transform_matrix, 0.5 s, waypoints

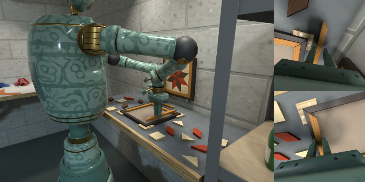R 361 -226 909, 0 0 -100, 0 100 0, 19. L 561 -13 900, 14 -6 -99, 99 9 14, 27. Base. Camera -226 -869 1275, 55 79 -26, 81 -58 -2
right matrix: -1.000 0.003 -0.003 0.361 0.003 1.000 0.004 -0.226 0.003 0.004 -1.000 0.909; gripper: 0.019
left matrix: -0.078 0.987 0.143 0.561 0.994 0.087 -0.059 -0.013 -0.071 0.138 -0.988 0.900; gripper: 0.027
base: 0.000 0.000 0.000

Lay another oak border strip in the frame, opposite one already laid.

right matrix: -1.000 0.003 0.003 0.362 0.003 1.000 -0.002 -0.228 -0.003 -0.002 -1.000 0.902; gripper: 0.016
left matrix: -0.079 0.986 0.144 0.562 0.994 0.088 -0.059 -0.013 -0.071 0.138 -0.988 0.894
